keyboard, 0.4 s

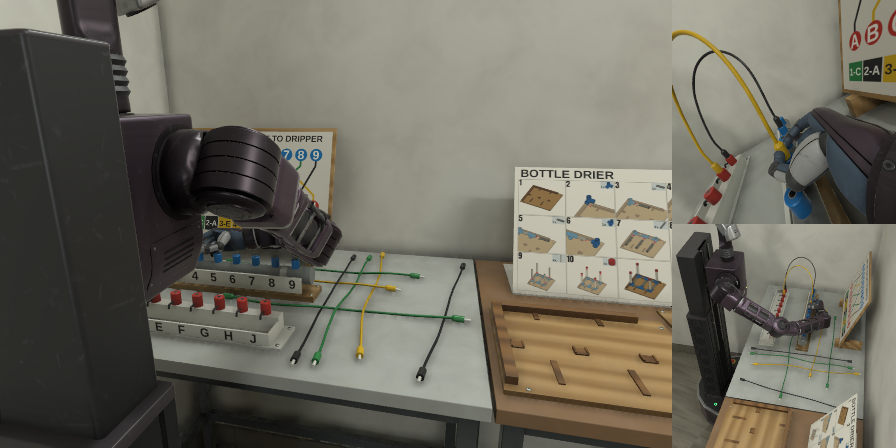R -333 331 969, -70 29 -66, -70 -7 71, 1, tips 18 29 90, 15 48 93, 6 38 53, -8 36 47, -18 35 43. Base. Camera 420, 0 27 96, 100 1 0

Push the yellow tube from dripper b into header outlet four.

> a1 r4 x1 thumb -1 -16 12 index -4 15 14
